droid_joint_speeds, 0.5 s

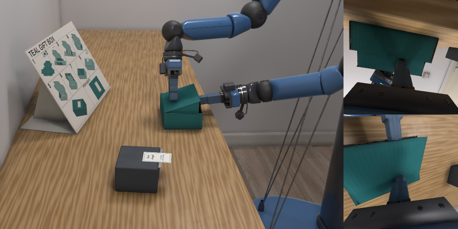R joints -16 29 60 23 -83 14, 587 17 888, 0 41 -91, 0 91 41, 0. L joints -44 -8 76 -102 -44 114, 488 27 880, 99 -2 -14, 2 100 0, 0. Torso joints 767. Base. Camera 792 1488 1492, -12 -90 -41, -99 12 4

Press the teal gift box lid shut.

[0.00, 0.00, -0.05, 0.00, 0.05, -0.02, 1.00, -0.07, -0.11, 0.25, 0.37, 0.00, -0.34, 1.00, 0.000, 0.000, 0.000, 0.000]
